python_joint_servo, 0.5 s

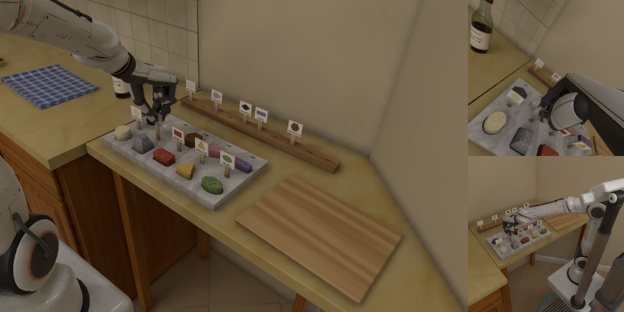R joints -30 -4 123 -53 35 52, 558 210 108, 10 -3 -99, 99 2 10, 0, tips 21 56 176, 33 78 178, 8 76 178, -14 60 79, -31 59 73. Torso joints 484. Base. Camera -27 -471 604, 67 46 -58, 59 -80 4
arm.servo_j([-0.516, -0.077, 2.153, -0.919, 0.605, 0.907])
arm.gripper.move(0.000)
arm.move_thumb(0.021, 0.056, 0.176)
arm.move_index(0.033, 0.078, 0.178)
arm.move_middle(0.008, 0.076, 0.178)
arm.move_ring(-0.014, 0.060, 0.079)
arm.move_little(-0.031, 0.059, 0.073)
torso.move(0.484)
base.move(0.000, 0.000, 0.000)

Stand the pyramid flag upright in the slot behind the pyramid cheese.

arm.servo_j([-0.516, -0.061, 2.172, -0.956, 0.575, 0.968])
arm.move_thumb(0.021, 0.063, 0.174)
arm.move_index(0.032, 0.075, 0.177)
arm.move_middle(0.009, 0.072, 0.176)
arm.move_ring(-0.015, 0.061, 0.079)
